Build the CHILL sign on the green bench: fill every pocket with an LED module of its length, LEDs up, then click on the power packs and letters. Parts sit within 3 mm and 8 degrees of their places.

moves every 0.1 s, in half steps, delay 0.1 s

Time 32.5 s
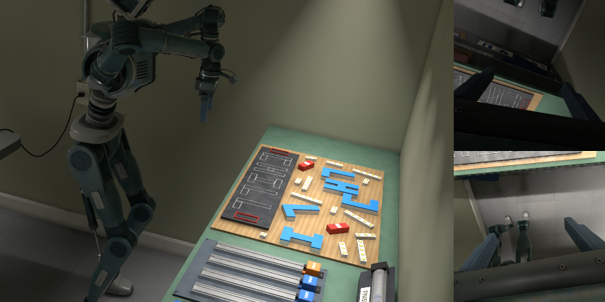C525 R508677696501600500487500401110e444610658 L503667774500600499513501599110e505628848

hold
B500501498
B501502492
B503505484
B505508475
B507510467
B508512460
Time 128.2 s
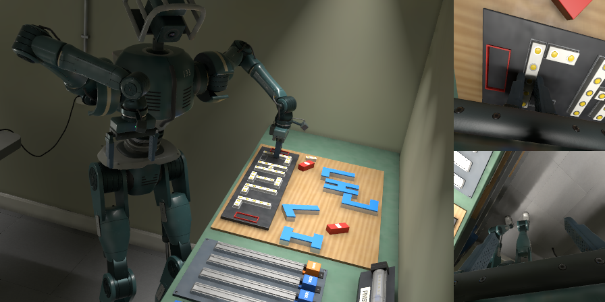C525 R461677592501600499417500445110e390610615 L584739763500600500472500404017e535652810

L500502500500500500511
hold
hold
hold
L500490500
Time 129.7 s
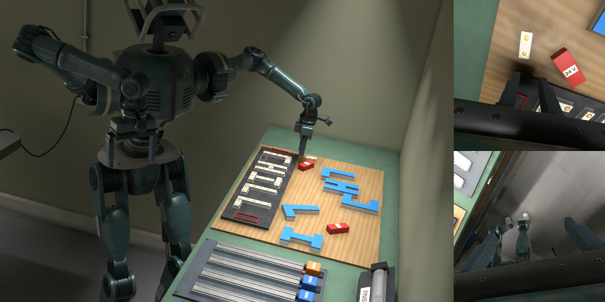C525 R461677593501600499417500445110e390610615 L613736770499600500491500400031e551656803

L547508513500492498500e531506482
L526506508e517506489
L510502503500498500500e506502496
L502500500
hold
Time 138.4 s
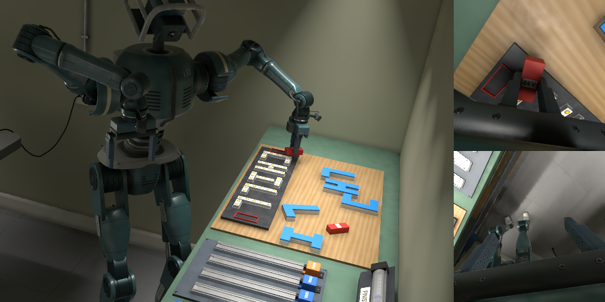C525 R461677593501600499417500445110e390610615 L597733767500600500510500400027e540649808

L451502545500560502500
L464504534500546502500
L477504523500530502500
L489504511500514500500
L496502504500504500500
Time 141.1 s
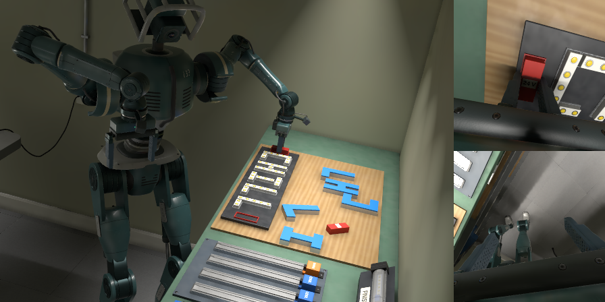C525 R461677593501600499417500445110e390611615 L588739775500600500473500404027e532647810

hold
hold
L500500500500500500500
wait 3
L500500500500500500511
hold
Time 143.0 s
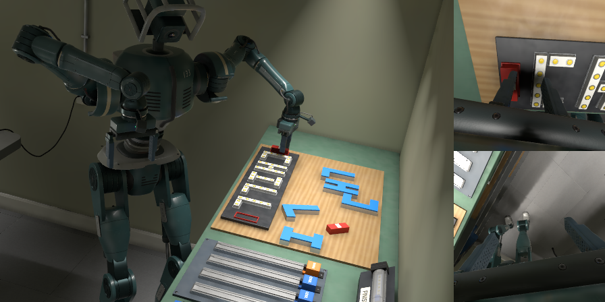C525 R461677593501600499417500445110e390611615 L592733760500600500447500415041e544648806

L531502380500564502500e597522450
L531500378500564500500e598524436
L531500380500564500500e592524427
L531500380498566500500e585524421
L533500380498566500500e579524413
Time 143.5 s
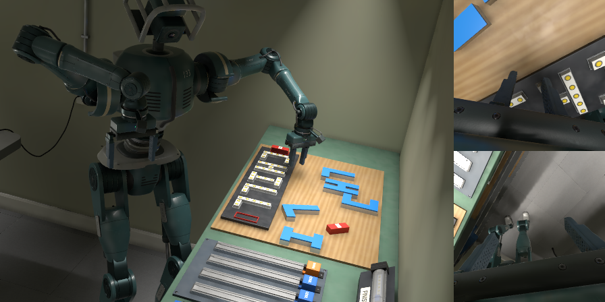C525 R461677593501600499417500445110e390610615 L600733727500600501408500461041e570654788

L531500380500564500500
L531500378500564500500
L531502378500564500500
L531500380500564500500
L531500380498566500500
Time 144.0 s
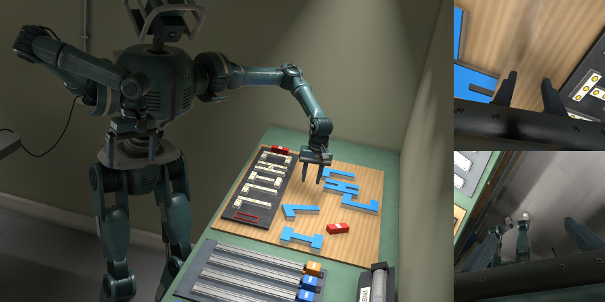C525 R461677593501600499417500445110e390610615 L609733694500600501402500521041e587660760

L531500380498564500500
L531500378500566500500e515512379
L531500378500566500500e506506370
L533500380500564500500
L531502390498560500500
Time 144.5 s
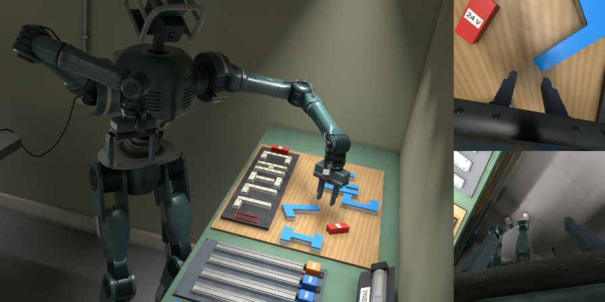C525 R461677593501600499417500445110e390610615 L616733664499600501428499569041e590663733

L526508401498552500500
L520514427500540498500
L515518451500528498500
L509514477498514498500
L504506492
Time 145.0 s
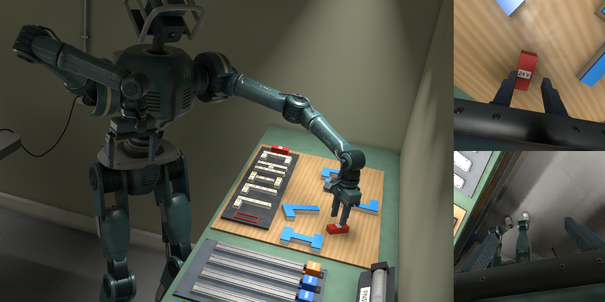C525 R461677592501600499417500445110e390611615 L622737640499600501465499594041e582667702

hold
hold
L500508500
L500518500500498500500
L500522500
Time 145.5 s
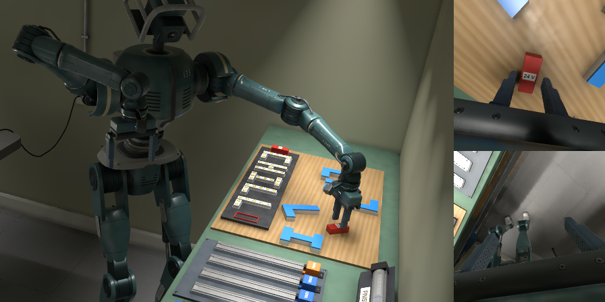C525 R461677593501600499417500445110e390611615 L622738640500600500465500594041e582668702

L502520500
L500516498
L500510498500500500476
hold
hold
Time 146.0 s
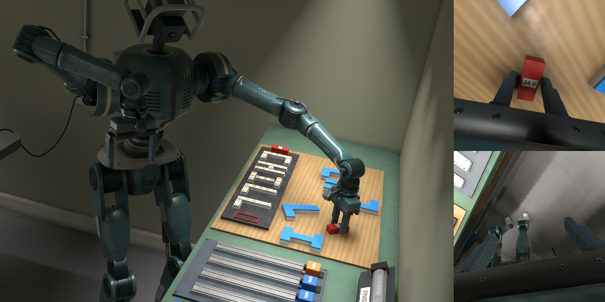C525 R461677593501600499417500445110e390611615 L623742639500600500465500594035e581670700

hold
hold
hold
hold
L500488500
L500474500
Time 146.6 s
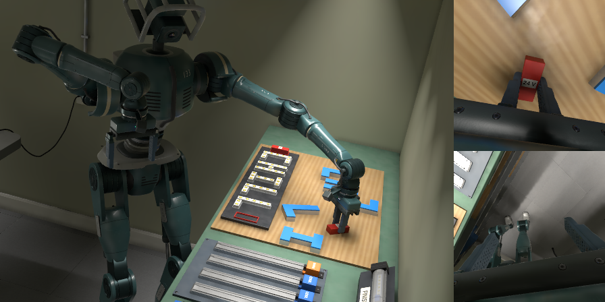C525 R461677592501600499417500445110e390611615 L623741640500600500465500594027e581670700

L496460500500496500500
L488456501500490500500
L470464502500474500500
L452474499500454500500
L432486500500436500500
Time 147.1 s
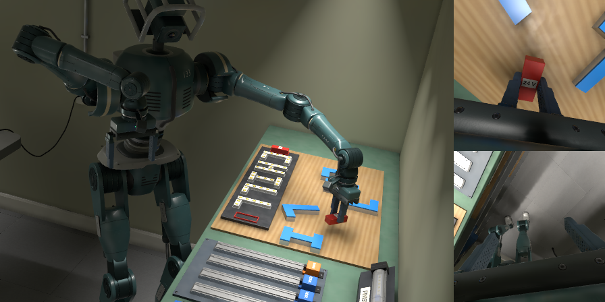C525 R461677593501600499417500445110e390611615 L616732640500600500447500585027e585665707

L418494501500420500500
L410500503500412500500
L406502502500408500500
L402502502500406500500
L400500500500404500500e502496506
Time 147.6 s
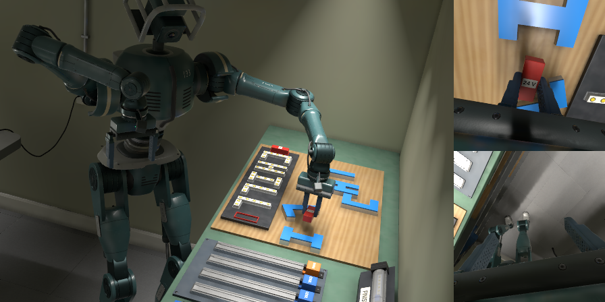C525 R461677593501600499417500445110e390611615 L592731640500600500402500520027e587664715

L400500500500402498500e500494500
L400500500498400498500
L400500502498402500500
L400500502500402500500
L404502500500406500500
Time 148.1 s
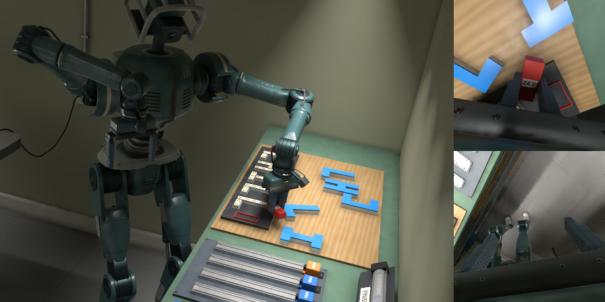C525 R461677593501600499417500445110e390611615 L565731641500600500424500435027e587665712

L412506499498414500500
L430510500500428500500
L450514501500448500500
L470514502500470500500
L488508501500488500500
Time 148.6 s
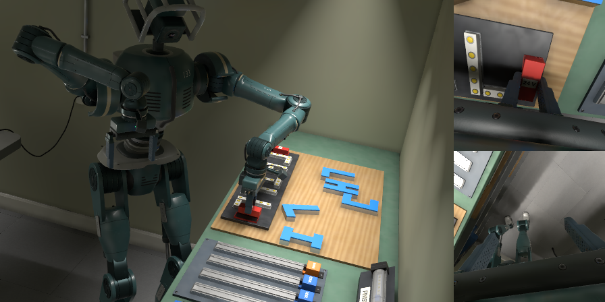C525 R461677592501600499417500445110e390611615 L548734641500600500471500404027e584668706

hold
L500500500
hold
L500504500
L500512498500498500500
L498518498e498500496
L498518500500498500500
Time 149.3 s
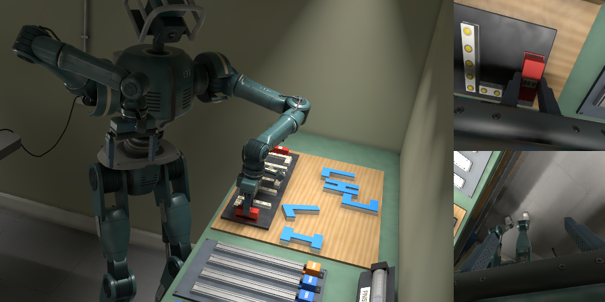C525 R461677593501600499417500445110e390611615 L547736641500600500473500404027e584669706

L500514500
L500514500
L500512498
hold
hold
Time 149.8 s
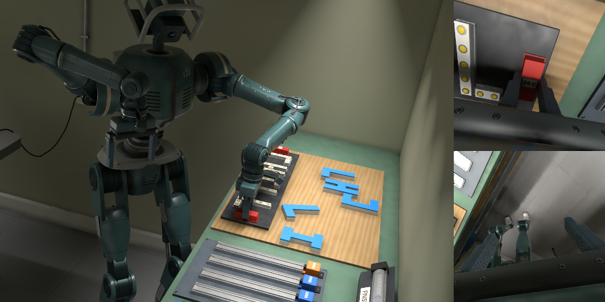C525 R461677593501600499417500445110e390611615 L547738641500600500473500404027e583669705

L500520500
L500526500
L500530500
L500534500
L500534500
hold
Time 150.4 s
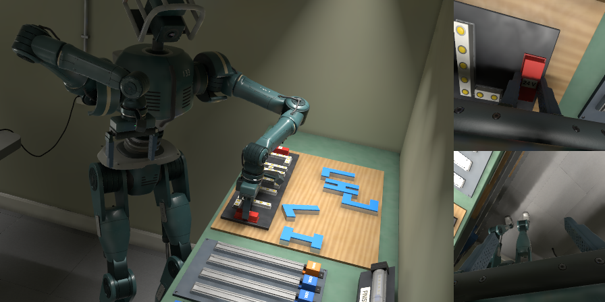C525 R460677593501600499417500445110e390611615 L547738641500600500473500404027e583670706

L500522498
L500510500
L500502498
L500496498
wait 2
L500500500500500500500
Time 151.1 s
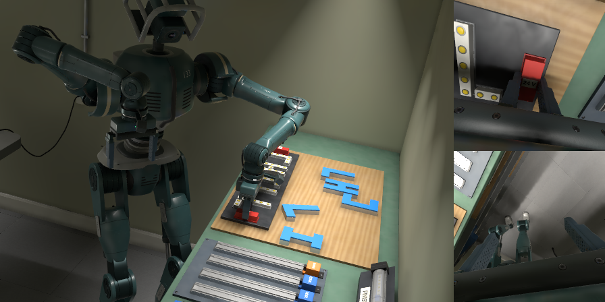C525 R461677593501600499417500445110e390611615 L547738641500600500473500404027e584670706

hold
hold
hold
L500500500500500500511
hold
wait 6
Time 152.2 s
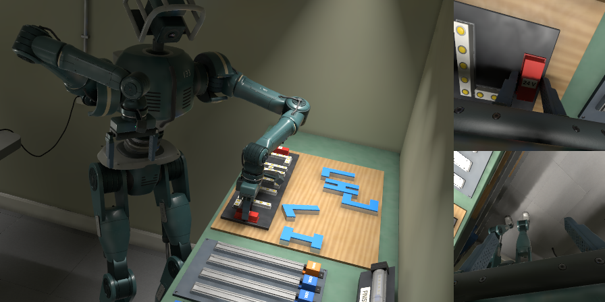C525 R461677593501600499417500445110e390611615 L547738641500600500473500404038e584670706

L500498500
L500484500
L500466498
L515470491
L533488482502498500503
L560500470
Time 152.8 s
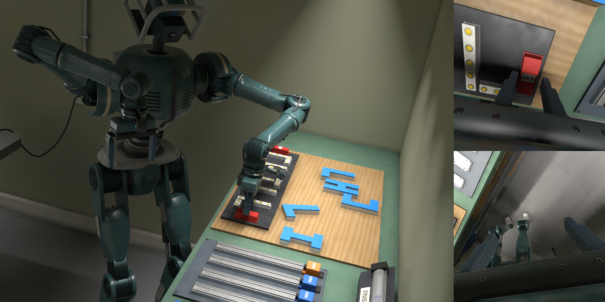C525 R461677593501600499417500445110e390611615 L549733640500600500473500404039e584667706

L585502457500500500500
L603500446
L614500441
L612504443
L599508450
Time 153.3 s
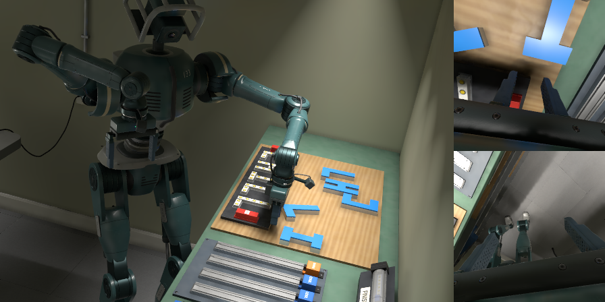C525 R461677593501600499417500445110e390611615 L575733626499600500474500403041e581667699

L572514462
L548518475
L527516486
hold
hold
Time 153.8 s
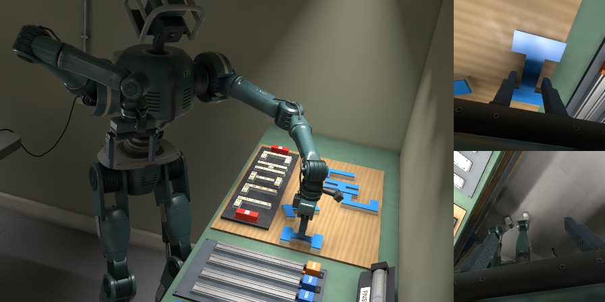C525 R461677592501600499417500445110e390611615 L590737619499600500474500403041e576669692

hold
L498508500
L498518498
L498524498500502500500
L500522498
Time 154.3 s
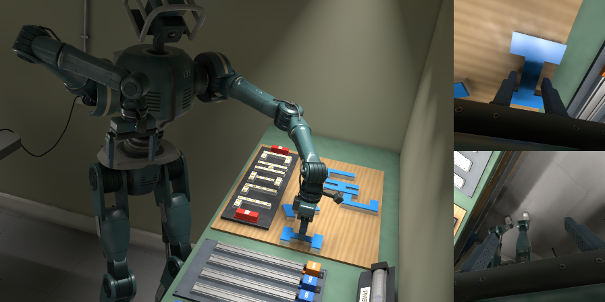C525 R461677593501600499417500445110e390611615 L589739619500600500474500404041e576671691

L500516500
L500510500500500500477
L500506500
hold
hold
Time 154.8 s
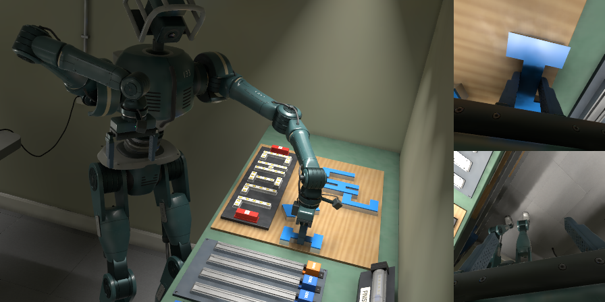C525 R461677593501600499417500445110e390611615 L589743619500600500473500404029e575672691

L500500500
L500488500
L500474500
L498460504
L495456514
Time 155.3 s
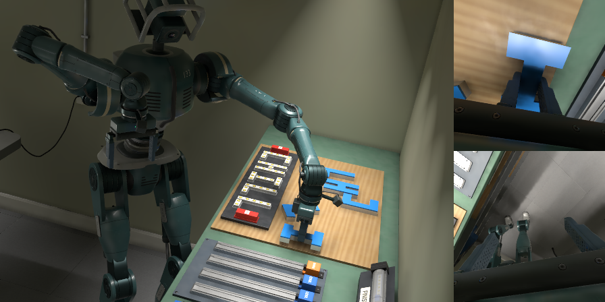C525 R461677592501600499417500445110e390611615 L589738619500600500473500404028e576669692

L492462534
L487474557
L481486583
L474496605
L471502620
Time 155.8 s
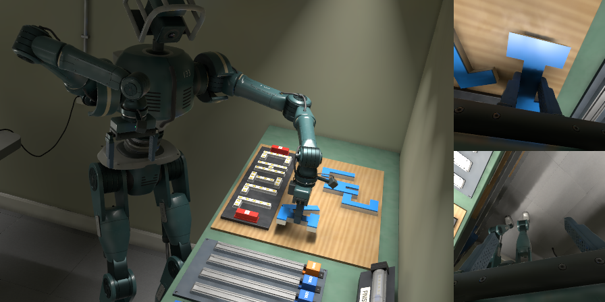C525 R461677592501600499417500445110e390611615 L585731637500600499473499404028e586666712

L469502624e527488616
L469502624e517484615
L468500626
L468500628
L468502628502500502500
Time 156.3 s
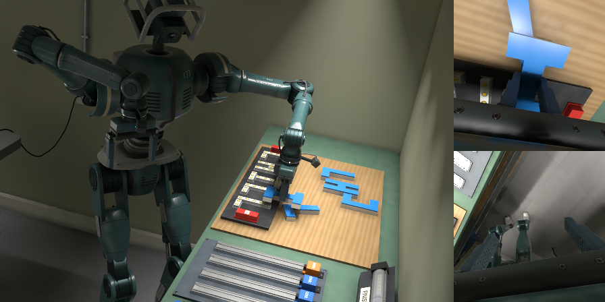C525 R461677592501600499417500445110e390611615 L578731667501600499473499404028e590663737

L468502626
L469502624
L471504612
L474508599
L482514571
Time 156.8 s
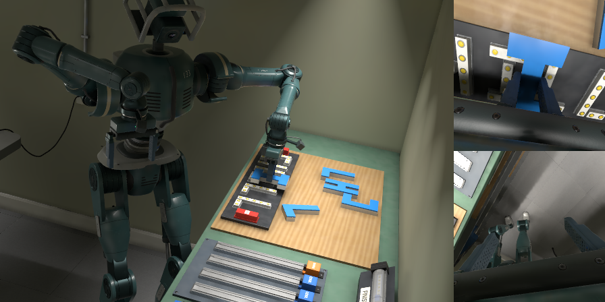C525 R461677593501600499417500445110e390611615 L569732702500600500473500404028e580658774

L489516545
L495512524
hold
hold
hold
L502500498
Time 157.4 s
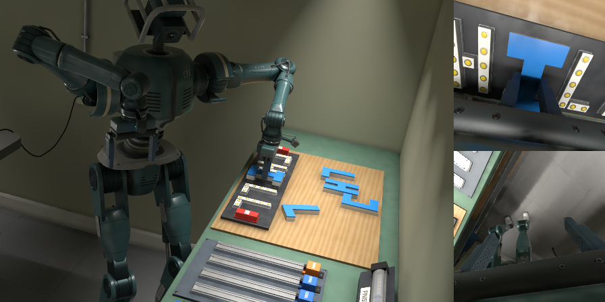C525 R461677593501600499417500445110e390611615 L567735708500600500473500404028e577657779

L502500498502502500500
L500498498
L500500498
L500512500
L500522500
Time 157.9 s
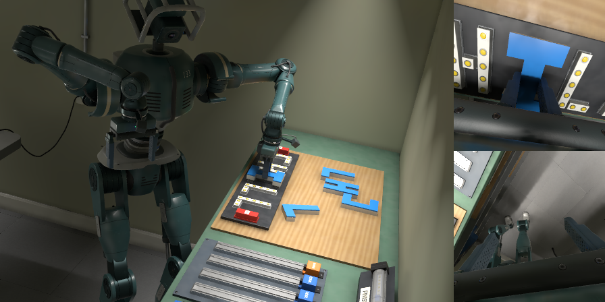C525 R461677593501600499417500445110e390611615 L567736708500600501472501404028e578657778

L500520500
L500514500
hold
L500506500500500502500
hold
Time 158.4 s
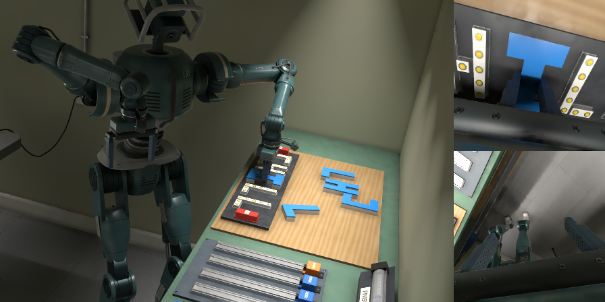C525 R461677593501600499417500445110e390611615 L567738708500600500472500404028e578657778

hold
L500516500
L500524500
L500528500
L500530500
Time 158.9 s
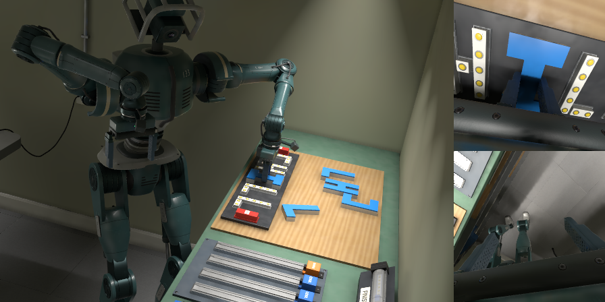C525 R460677593501600499417500445110e390611615 L567738708500600500472500404028e578657778

L500532500
L500530500
L500520500
L500510500
L500502498
L500496498
hold
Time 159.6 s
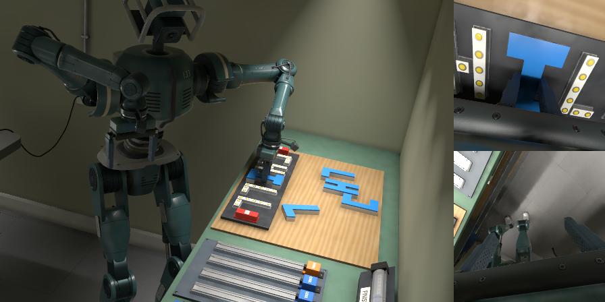C525 R461677593501600499417500445110e390611615 L567738708500600500472500404028e578658778

hold
hold
hold
L500500500500500500500
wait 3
L500500500500500500511
hold
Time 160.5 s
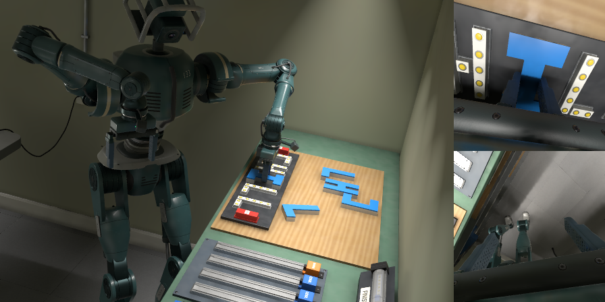C525 R461677593501600499417500445110e390611615 L567738708500600500472500404029e578657778

hold
hold
L500494500
L500476498
L506466496
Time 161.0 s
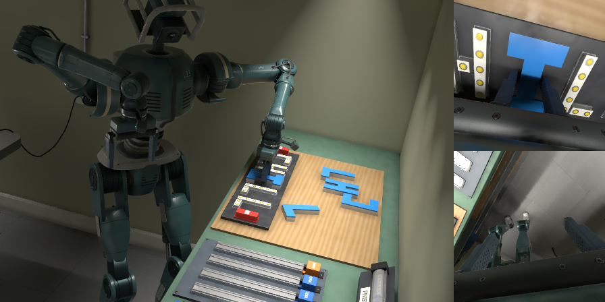C525 R461677593501600499417500445110e390611615 L567736708500600500472500404039e578657779

L523478491
L547496483
L572502474
L592502467
L611500460
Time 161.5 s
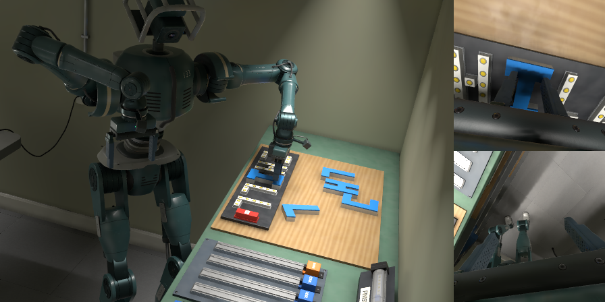C525 R461677593501600499417500445110e390611615 L582733702500600500472500404039e580658775

L621500459
L621500457500500500500
L619500457
L621500457
L621500459e523512421
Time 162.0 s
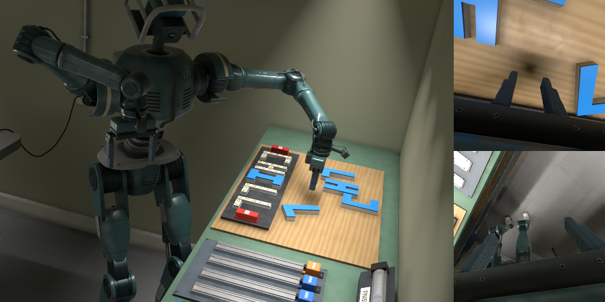C525 R461677593501600499417500445110e390611615 L615733691499600500472500404039e587662759

L619500459e521508409
L613500461
L598504466
L584508471
L563516480
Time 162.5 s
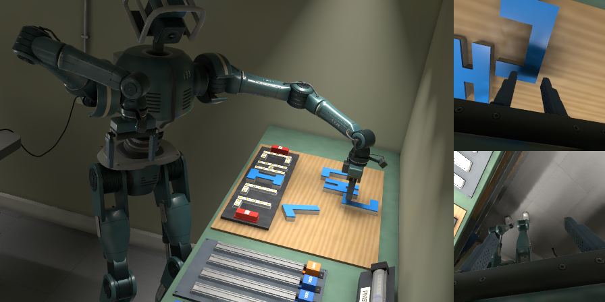C525 R461677593501600499417500445110e390611616 L643734681499600500472499404039e590666732

L545520485
L525514491
hold
hold
hold
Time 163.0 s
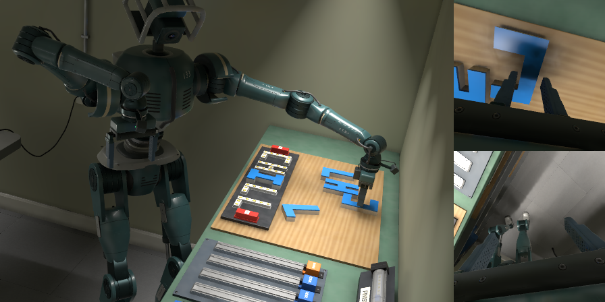C525 R461677593501600499417500445110e390611616 L649737679500600500472500404039e589668722

L502510500
L502520500
L500524500
L500522500
L500516500
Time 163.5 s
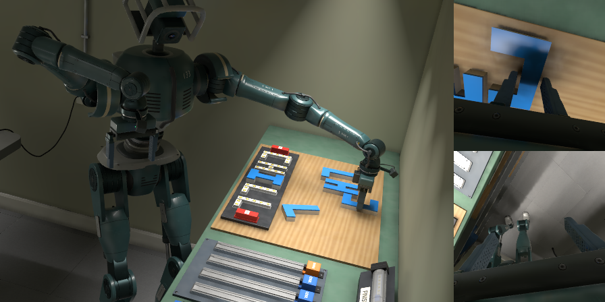C525 R461677593501600499417500445110e390611616 L649742679500600500472500404039e588671719

L500512500500502500479
hold
L500502500
hold
L500498500
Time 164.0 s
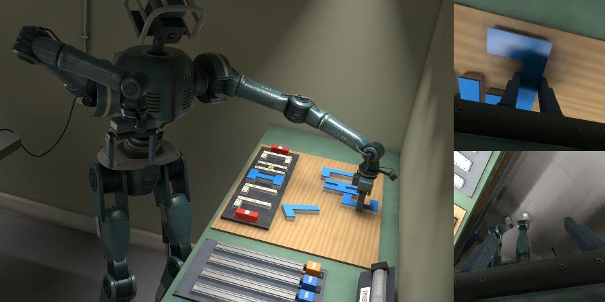C525 R461677593501600499417500445110e390611616 L649743679500600500471500404029e587671718

L500486500
L500472500
L496462504500502500500
L492458508500510500500
L481460515500526500500
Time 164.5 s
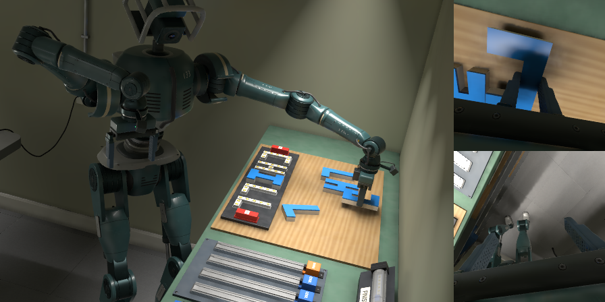C525 R461677593501600499417500445110e390611616 L648736680500600500468500405029e589667725

L465466524500544502500
L448480539500562502500
L435494548500578502500
L427502554500590504500
L423502555502596504500
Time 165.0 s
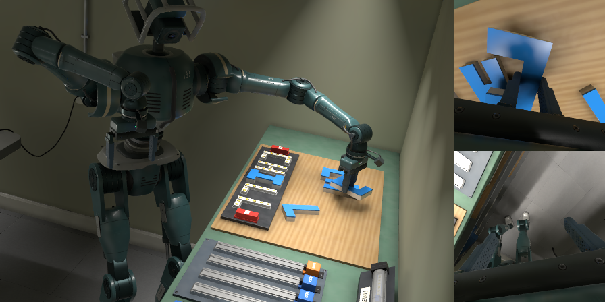C525 R461677593501600499417500445110e390611615 L636731689501600500424500434029e590663745

L420500557500598502500
L418500557500598502500
L420500557500598504500
L423500555500598504500
L420502557500598504500
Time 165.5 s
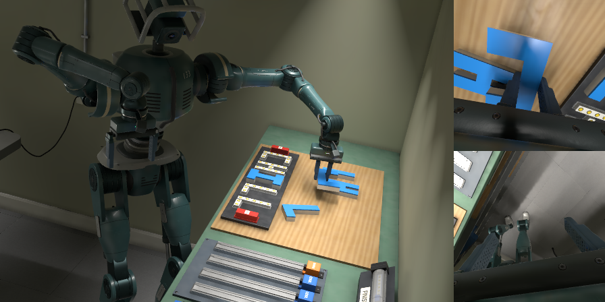C525 R461677593501600499417500445110e390611615 L613731706500600500404500529029e581659773

L420500557502598502500
L422500557500596502500
L422500557500598502500
L422500557500596502500e449480555
L423500555502596502500e445480557
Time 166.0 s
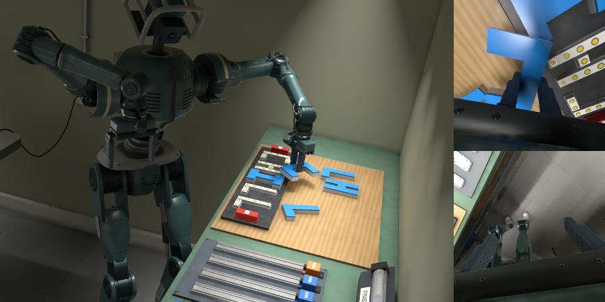C525 R461677593501600499417500445110e390611615 L591731722501600500465500594029e568652790

L429500550500588502500e445480549
L439500544500576502500e452476535
L458500532500554502500e462482528
L473500520502536502500
L485500509502518502500
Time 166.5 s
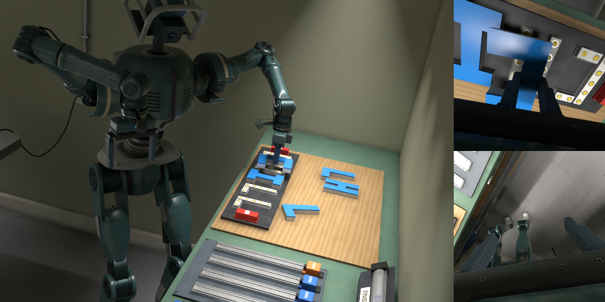C525 R461677593501600499417500445110e390611615 L578731732500600500523500597029e557648798

hold
L500500500500500500500
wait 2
B496504500
B489512500
B482520500
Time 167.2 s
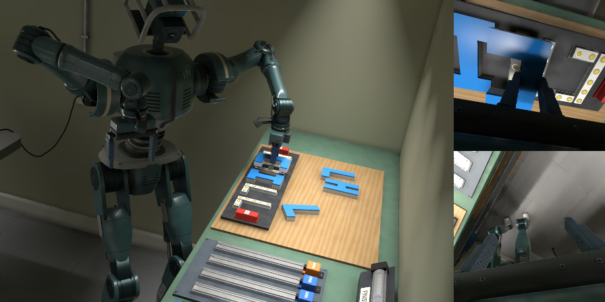C525 R461677593501600500417500445110e390611618 L577731733500600501528499596029e557647802

B476526500
B473530500
B472531500
B473529499
B477525499
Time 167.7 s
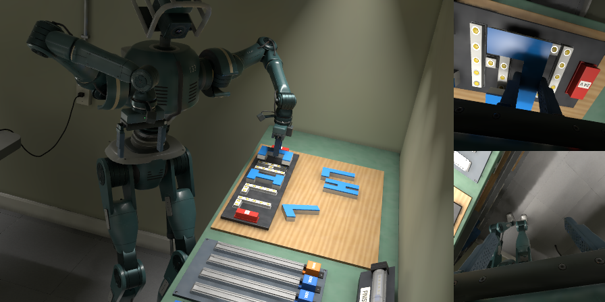C525 R466677614501600499417500445110e395611639 L582731754500600500528500596029e562647822

B483518500
B491510500
hold
hold
hold
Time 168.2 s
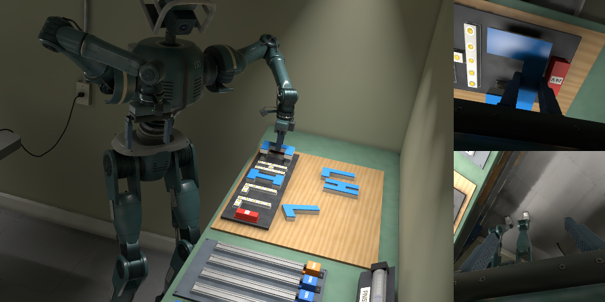C525 R468677623501600499417500445110e397611646 L584731762500600500528500596029e564647829

hold
L500500502
hold
hold
L500514502
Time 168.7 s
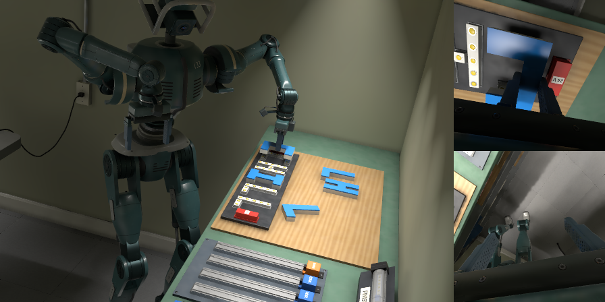C525 R468677622501600499417500445110e397611645 L584731762500600500528500596029e564647829

L500528504498500498500
L502524504
L500516502
L500516500
L500522500
